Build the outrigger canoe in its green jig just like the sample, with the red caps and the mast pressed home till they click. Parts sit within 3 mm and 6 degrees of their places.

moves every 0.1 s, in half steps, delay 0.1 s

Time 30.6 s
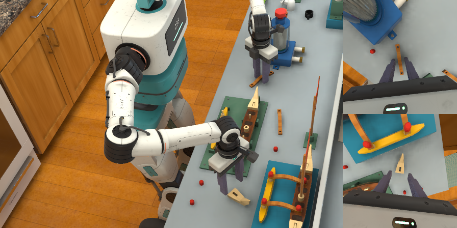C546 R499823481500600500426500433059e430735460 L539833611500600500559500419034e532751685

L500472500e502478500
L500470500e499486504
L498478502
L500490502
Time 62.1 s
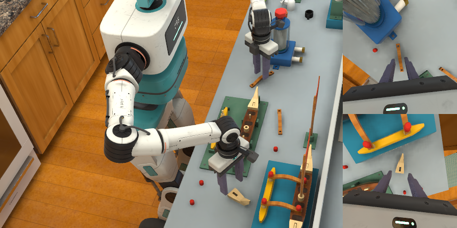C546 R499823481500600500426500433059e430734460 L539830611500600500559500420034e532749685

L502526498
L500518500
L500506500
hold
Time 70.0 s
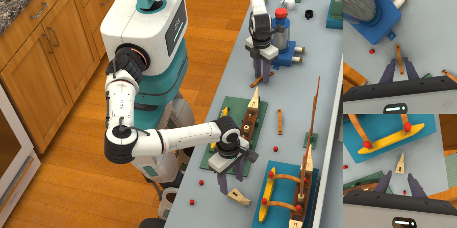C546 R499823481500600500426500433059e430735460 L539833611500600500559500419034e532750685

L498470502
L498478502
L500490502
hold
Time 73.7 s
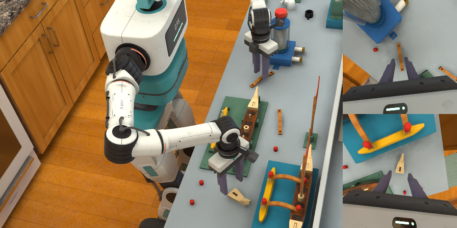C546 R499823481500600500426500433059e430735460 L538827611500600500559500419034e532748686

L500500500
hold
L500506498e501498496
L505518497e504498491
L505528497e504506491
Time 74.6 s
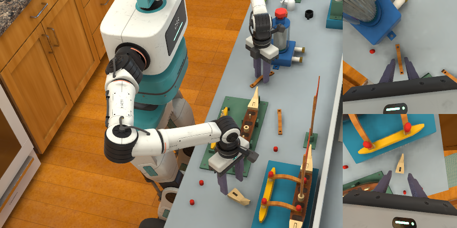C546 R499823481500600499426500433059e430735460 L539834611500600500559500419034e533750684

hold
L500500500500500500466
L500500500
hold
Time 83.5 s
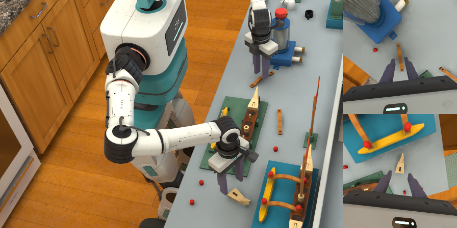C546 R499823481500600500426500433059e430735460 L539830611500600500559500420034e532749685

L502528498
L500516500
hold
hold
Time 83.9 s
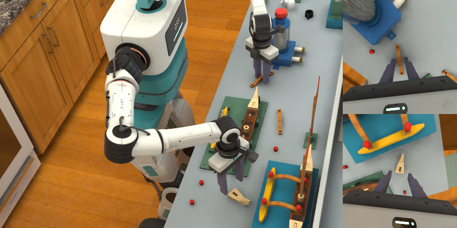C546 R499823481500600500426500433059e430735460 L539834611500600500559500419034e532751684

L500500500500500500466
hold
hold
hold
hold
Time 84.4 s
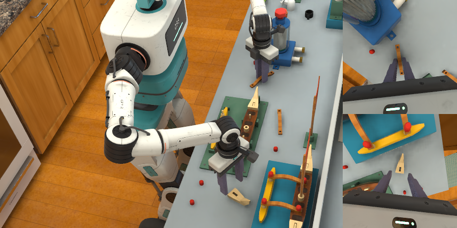C546 R499823481500600500426500433059e430735460 L539834611500600500559500419011e532751684

hold
hold
hold
L500500500500500500523
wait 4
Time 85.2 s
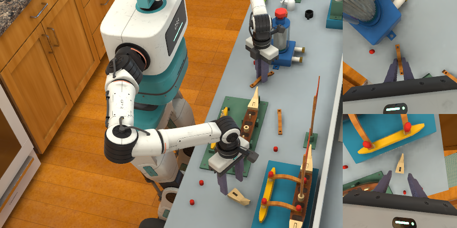C546 R499823481500600500426500433059e430735460 L539834611500600500559500419034e532751684

hold
L500494500
L498482502
L498472502e499482508
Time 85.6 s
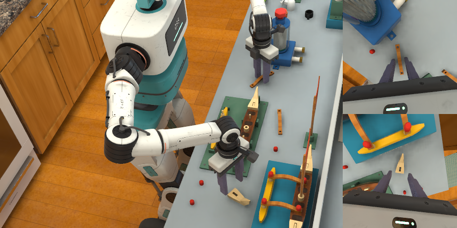C546 R499823481500600500426500433059e430735460 L539832611500600500559500419034e532750684

L498470502e499482508
L498478502e499488506
L498490502e499496504
Le500498502
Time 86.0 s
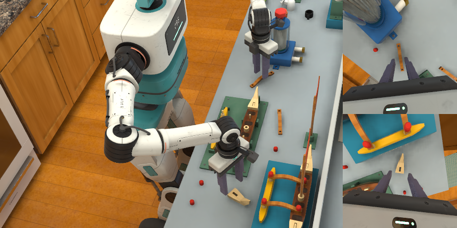C546 R499823481500600500426500433059e430735460 L538827611500600500559500419034e532748685

hold
hold
L502514498
L505526497
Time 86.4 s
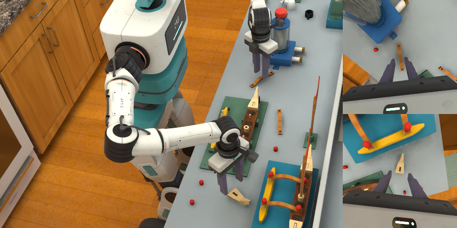C546 R499823481500600500426500433059e430734460 L539828611500600500559500419034e532748685

L505530497
L502526498
L500516500
L500506500
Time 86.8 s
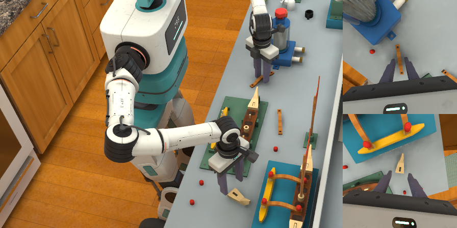C546 R499823481500600500426500433059e430734460 L539834611500600500559500419034e532751684

hold
L500500500500500500466
hold
hold
hold
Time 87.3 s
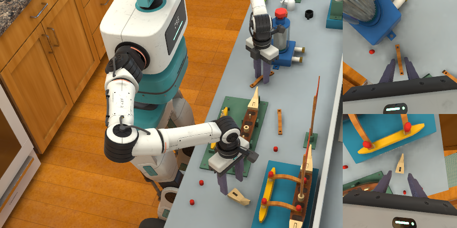C546 R499823481500600500426500433059e430734460 L539834611500600500559500419019e532751684

hold
hold
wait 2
L500486500
L498468498
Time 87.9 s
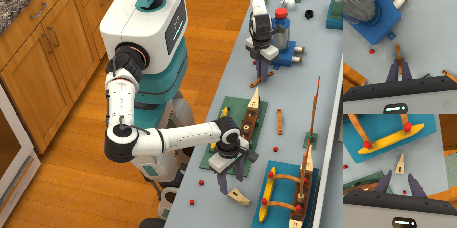C546 R499823481500600500426500433059e430734460 L539834611500600500559500419011e532750684

L492444486500506500500
L486426469500516500500
L477428449500526500500
L471440436500534500500e524468435
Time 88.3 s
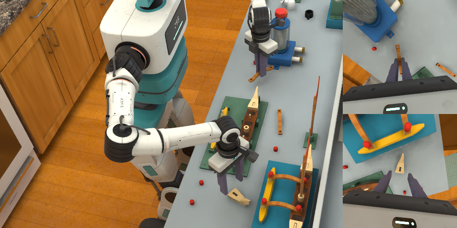C546 R499823481500600499426500433059e430734460 L537820606500600500552500415011e535744679

L467450429500538500500e522470427
L463458426500538500500e518476424
L459468427500538500500
L457474427500538502500
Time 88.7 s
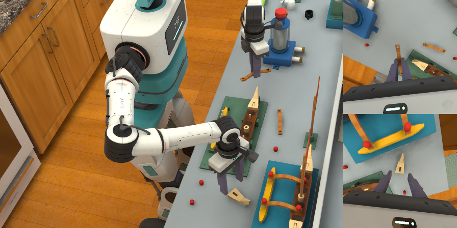C546 R499823481500600499426500433059e430735460 L529810590500600500526500403011e539739662

L455480426500538502500
L455488426498536500500
L457498427498536500500
L459506427498538500500
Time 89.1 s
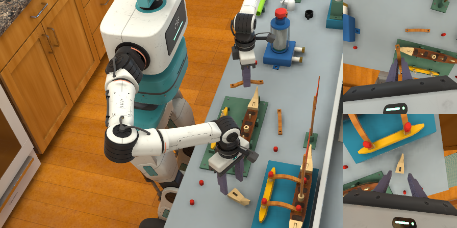C546 R499823481500600499426500433059e430735460 L519806574500600500497500400011e539738644

L462514432498536500500
L465520438500532500500
L474528454500524500500
L485536473498514500500
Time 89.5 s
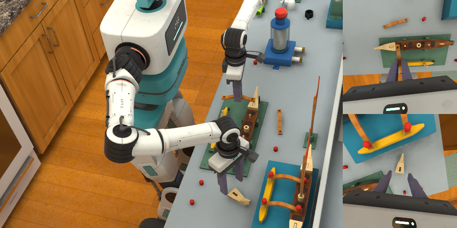C546 R499823481500600499426500433059e430735460 L511809559500600501471501404011e536740629

L494536489498506500500
L498528498
L500516500
hold
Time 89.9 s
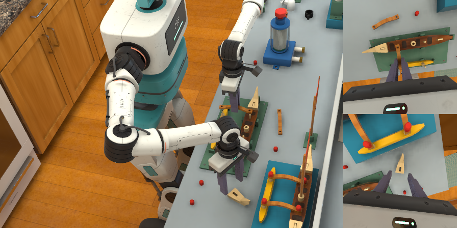C546 R499823481500600499426500433059e430735460 L509816557500600500467500406011e535744627

hold
hold
L502502500
L502508500
L500514500
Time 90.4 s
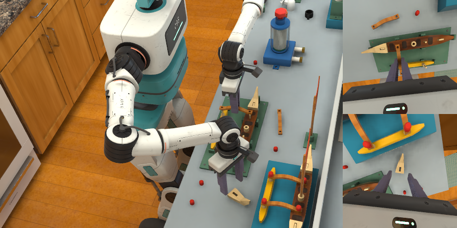C546 R499823481500600500426500433059e430735460 L510817557500600500467500406011e535744627

L500516500
L500518500
L500518500
L500516500
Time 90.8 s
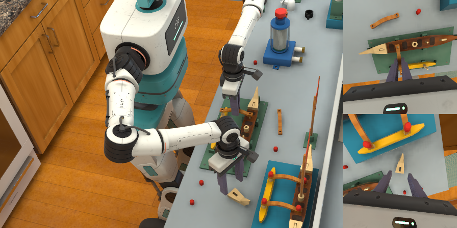C546 R499823481500600500426500433059e430735460 L509821557500600500467500406011e535746627

L500514500
L500508500
hold
hold
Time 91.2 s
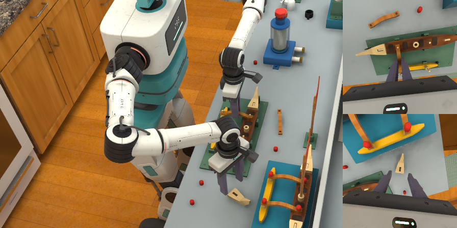C546 R499823481500600500426500433059e430735460 L510823557500600500467500406011e535747627

L500500500500500502515
hold
hold
hold
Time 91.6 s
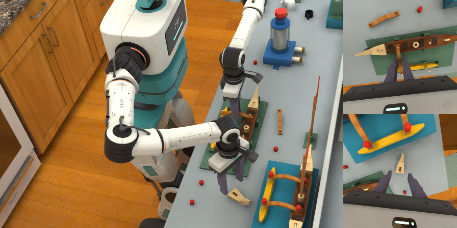C546 R499823481500600500426500433059e430735460 L510823557499600500467500406026e535747627

hold
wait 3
L500486500
L502472502500500500510
L508460522
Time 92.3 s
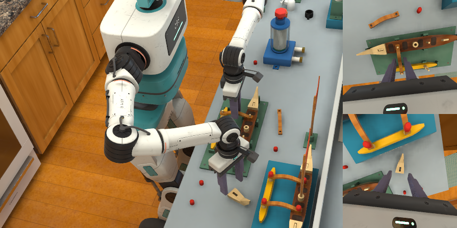C546 R499823481500600500426500433059e430735460 L510820557499600500467500406026e536746628

L515456548
L524474576500498500500
L531498595
L532510602502498500500
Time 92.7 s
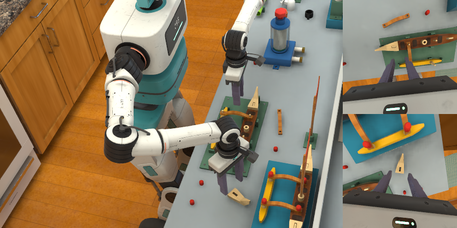C546 R499823481500600500426500433059e430735460 L515815573500600499468499405036e539742644

L532512602502498500500
L532510602502498500500
L534510602502498500500e486498609
L534510602e475494609
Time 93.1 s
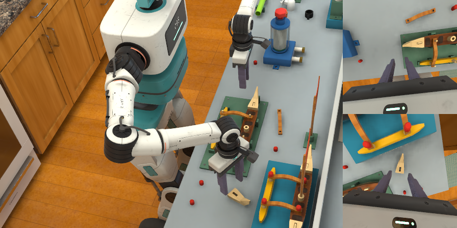C546 R499823481500600500426500433059e430735460 L522817595500600500470499405036e538743669

L532510602502498500500
L532510602502496500500
L532510602
L534510600500498498500
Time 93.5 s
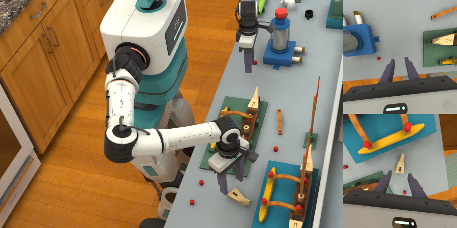C546 R499823481500600500426500433059e430735460 L529819618499600500471499404036e528743693

L533512596
L524524576502498500500
L517534550
L508536524
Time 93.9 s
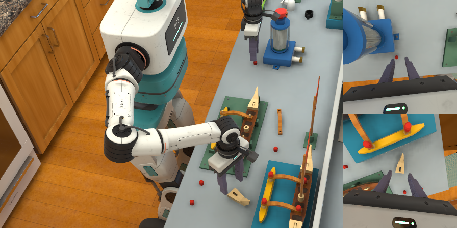C546 R499823481500600500426500433059e430735460 L535824635500600499472499404036e517745707

L502530509
L500518502
hold
hold
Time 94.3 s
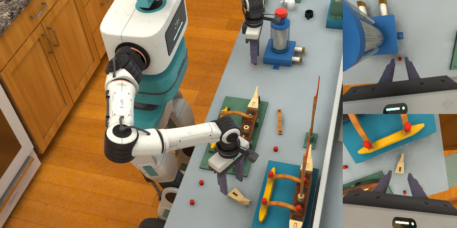C546 R499823481500600500426500433059e430735460 L535829636500600500472500404036e517746707

hold
R500510500
R500522500e498516498
R500536500
R500546498
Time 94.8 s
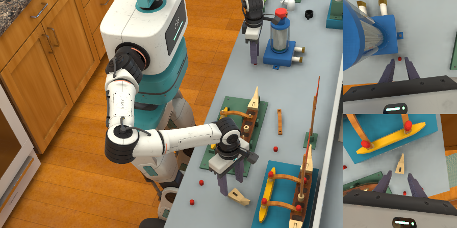C546 R499826481500600500426500433059e431737460 L535828636500600500472500404036e517746707

R500540500
R500528500
R500512500
hold
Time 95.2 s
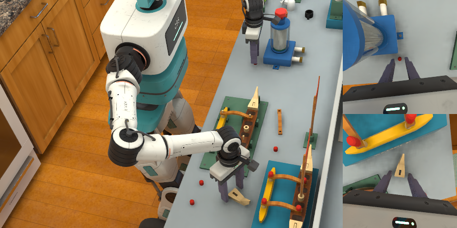C546 R499834481500600500426500433059e433739460 L535828636500600500472500404036e517746707

R500500500
R500500500502500500460
R500500500502500500460
R500500500500500500460
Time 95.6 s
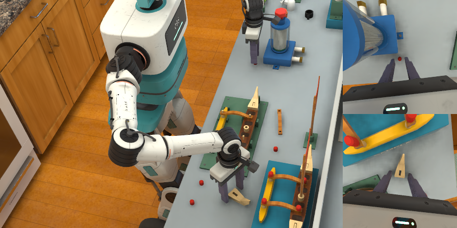C546 R499834481500600500426500433059e433739460 L535828636500600500472500404036e517746707

hold
hold
R500500500500500500463
hold
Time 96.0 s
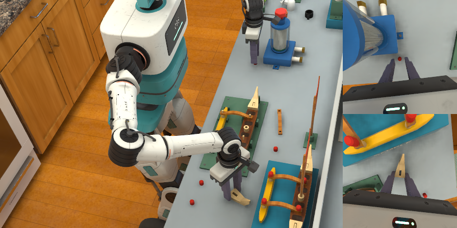C546 R499834481500600500426500433035e433739460 L535828636500600500472500404036e517746707

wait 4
R500488500
R500472502500502500500
R503452515500512500500
R507440530500524500500
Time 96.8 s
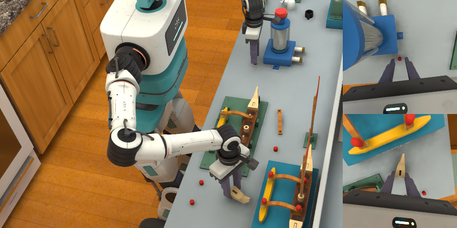C546 R499828483500600500423500436035e431738460 L535828636500600500472500404036e517746707

R513450549500540500500
R518468565500554500500
R517476570500558500500e545476509
R517476570502558500500
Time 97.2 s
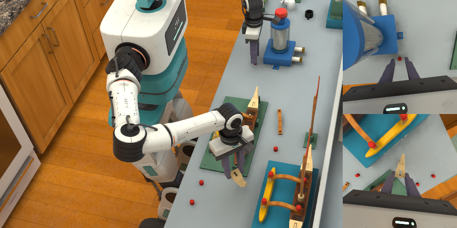C546 R503819496500600499405500468035e438733461 L535829636500600500473500404036e517746707

R519476571502560500500
R519478571502560500500
R518480566500556500500
R515486560500552500500
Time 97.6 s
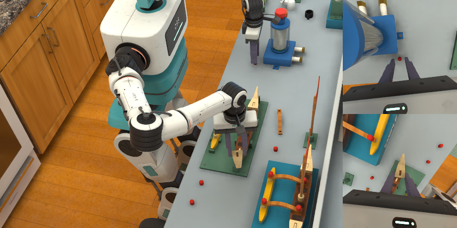C546 R507814511500600499401500512035e451729465 L535828636500600500472500404036e517746707

R512504545502538498500
R507520528502524498500
R504528513
R502526502500504500500
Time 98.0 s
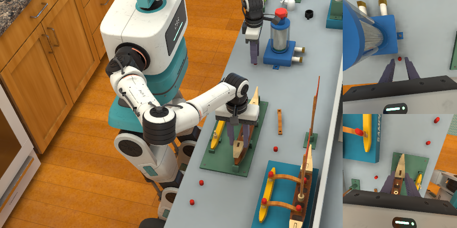C546 R509817518500600500405500532035e457730467 L535828636500600500472500404036e517746707

R500516500
hold
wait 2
R500500500
R502504500500502500500
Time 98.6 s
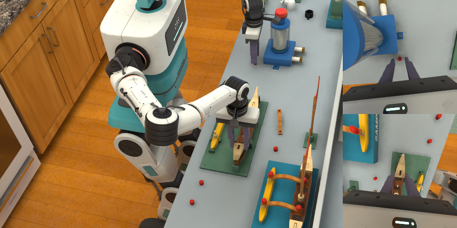C546 R509820518500600500406500533035e457731467 L535828636500600500472500404036e517746707

R504510503
R502516502e507500503
R500516500
R500514498
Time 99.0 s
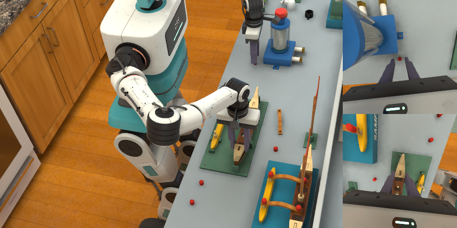C546 R509822518500600500406500534035e459731468 L535828636500600500472500404036e517746707

hold
R500502500
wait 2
R500500500500500502515
hold
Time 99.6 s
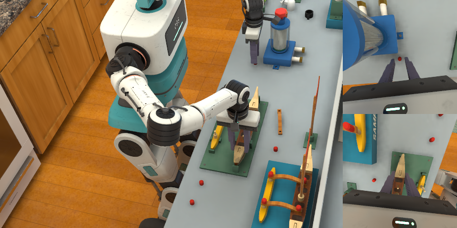C546 R509823518500600500406500534035e459732468 L535828636500600500472500404036e517746707

R500500500500500500500
R500500500
hold
hold
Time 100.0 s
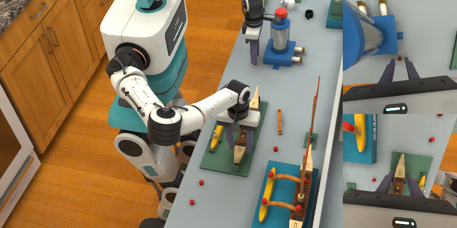C546 R509823518500600500406500534050e459732468 L535828636500600500472500404036e517746707

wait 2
R500488500
R502476502500500500484
R512460510500498500500
R526452525500496500500
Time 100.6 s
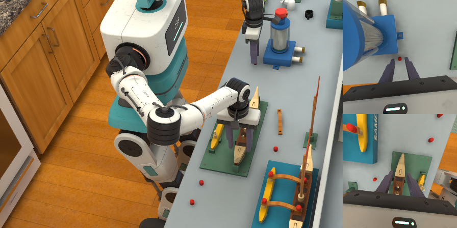C546 R510820519499600500406500534050e459730469 L535828636500600500472500404036e517746707

R547472543500492500500
R562498561500488500500
R569510566500488500500e581498558
R571512566500488498500e576500563
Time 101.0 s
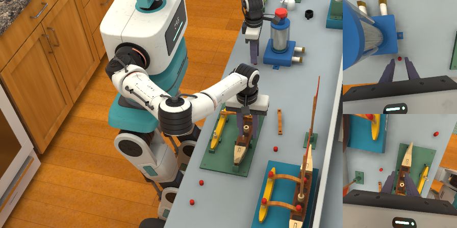C546 R521815529499600500404499527034e474728478 L535828636500600500472500404036e517746707

R569512566500488498500 L500500500
R569512566500488498500
R571512566500488498500
R567514564500488498500
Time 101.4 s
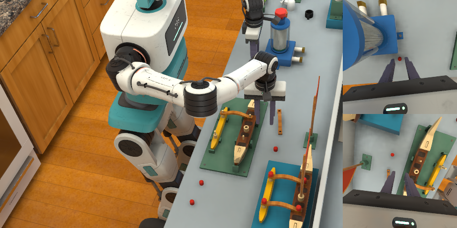C546 R537818544499600500402499518034e489731494 L535828636500600500472500404036e517746707

R554526551500490498500
R536538533500494498500
R519536516
R507528503
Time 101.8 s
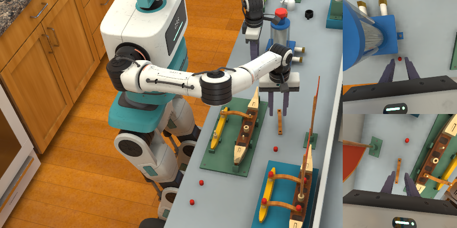C546 R547824554499600500401499512034e496737504 L535828636500600500472500404036e517746707

R500516498
hold
hold
hold
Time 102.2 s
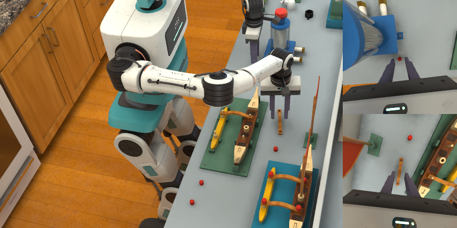C546 R547827554500600500401500512034e496738504 L535828636500600500472500404036e517746707

R502510500
R502524500
R502530500
R500526500
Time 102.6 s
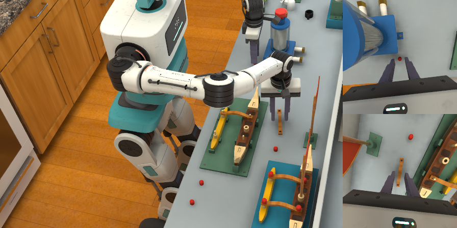C546 R548831554500600500401500512034e496740505 L535828636500600500472500404036e517746707

R500516502
hold
R500500500
R500500500500500500466
hold
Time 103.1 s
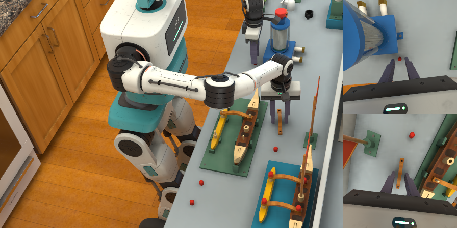C546 R548833554500600500401500512034e496741505 L535828636500600500472500404036e517746707

R500500500
hold
hold
hold
